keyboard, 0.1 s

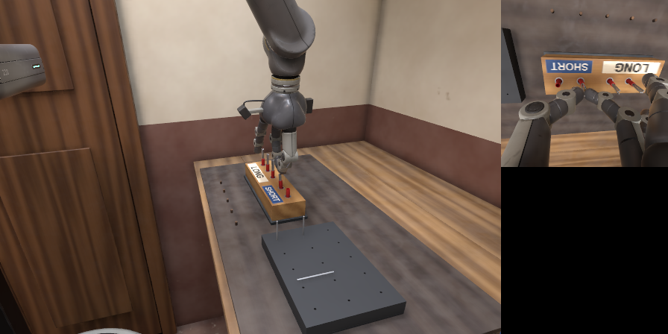R 63 272 649, -3 99 12, -25 -13 96, 0, tips 0 -13 175, 30 95 176, 0 9 178, -30 108 170. Camera 397, -1 40 92, 100 3 0

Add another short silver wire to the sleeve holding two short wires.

> f4 thumb 0 -2 0 middle 0 2 1
